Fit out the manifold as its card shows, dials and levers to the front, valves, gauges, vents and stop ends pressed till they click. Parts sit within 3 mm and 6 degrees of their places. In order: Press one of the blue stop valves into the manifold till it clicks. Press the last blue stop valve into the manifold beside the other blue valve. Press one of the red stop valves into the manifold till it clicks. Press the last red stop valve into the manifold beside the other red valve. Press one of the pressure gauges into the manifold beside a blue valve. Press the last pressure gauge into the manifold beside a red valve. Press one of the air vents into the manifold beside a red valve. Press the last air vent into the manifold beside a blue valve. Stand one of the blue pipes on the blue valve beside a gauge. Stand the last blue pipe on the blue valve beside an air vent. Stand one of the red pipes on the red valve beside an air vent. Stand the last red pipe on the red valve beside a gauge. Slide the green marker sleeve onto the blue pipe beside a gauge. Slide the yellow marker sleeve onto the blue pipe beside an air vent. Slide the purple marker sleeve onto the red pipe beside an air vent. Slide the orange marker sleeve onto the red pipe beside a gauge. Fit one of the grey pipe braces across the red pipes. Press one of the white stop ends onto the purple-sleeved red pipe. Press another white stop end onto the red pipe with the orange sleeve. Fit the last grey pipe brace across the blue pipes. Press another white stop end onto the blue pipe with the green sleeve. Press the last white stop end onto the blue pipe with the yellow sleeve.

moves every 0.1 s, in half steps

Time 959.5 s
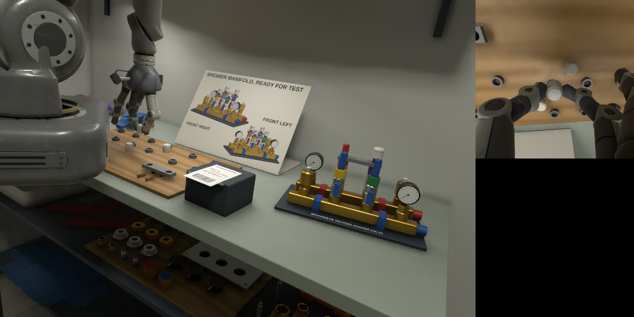C518 R437559495498600503424497565018t500478675i530595676m500519677r470598675e451423424

R595478463498512500500
R595480463498512500500
R597480465500512500500
R597480463500514500500
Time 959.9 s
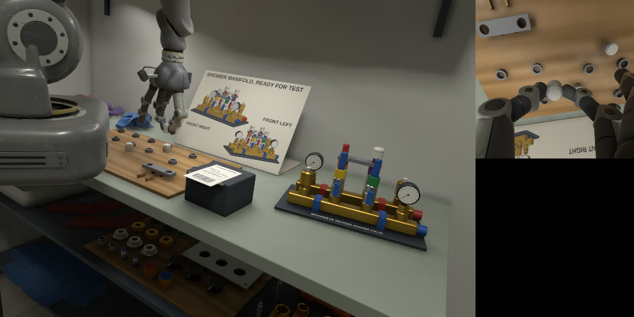C518 R458554487498600503430496571018t500478675i530595676m500519677r470598675e456419413

R595480463498514500500
R595478465498512500500
R597478465500512500500
R597480463500514498500
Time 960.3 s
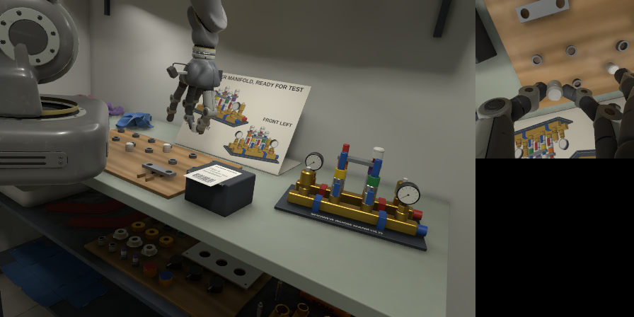C518 R479549479498600503438496578018t500478675i530595676m500519677r470598675e459417405

R597480463498514498500
R595478467498514500500
R595480465500514500500
R597480463500514500500
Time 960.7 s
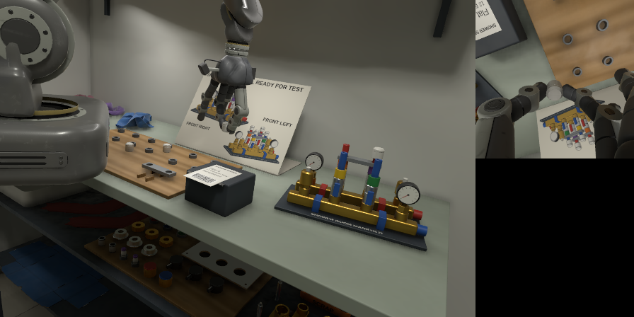C518 R501545471498600503446496584018t500478675i530595676m500519677r470598675e463417400

R595480463500512500500
R597480465500512500500
R597480465500512500500
R595480463500512498500
